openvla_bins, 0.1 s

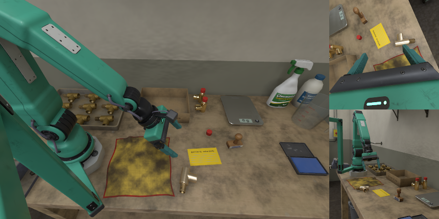R 38 102 525, 60 59 55, -18 76 -62, 99. Camera 590, 0 -72 -70

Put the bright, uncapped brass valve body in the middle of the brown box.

130 147 126 128 136 133 229
